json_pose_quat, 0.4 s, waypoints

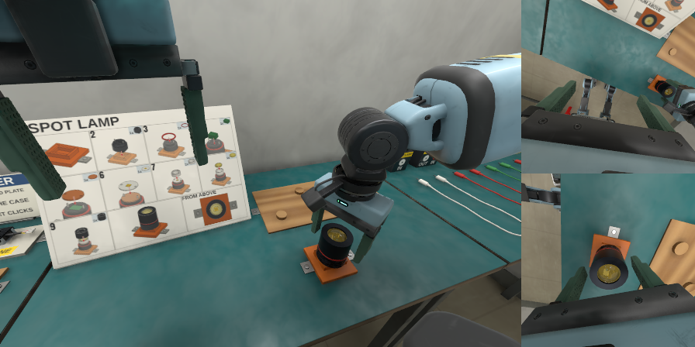R 388 -287 71, 0 1 -100, 97 23 0, 80. L 431 -12 289, 0 0 -100, 0 -100 0, 110. Base. Camera 238 -42 377, 75 -40 -53, -47 -88 0
{"right": {"position": [0.388, -0.287, 0.071], "rotation": [0.002, -0.619, -0.786, -0.003], "gripper": 0.080}, "left": {"position": [0.431, -0.012, 0.289], "rotation": [0.000, 1.000, 0.000, 0.000], "gripper": 0.110}, "base": [0.000, 0.000, 0.000]}

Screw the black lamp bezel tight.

{"right": {"position": [0.388, -0.287, 0.086], "rotation": [0.002, -0.620, -0.784, -0.002]}}
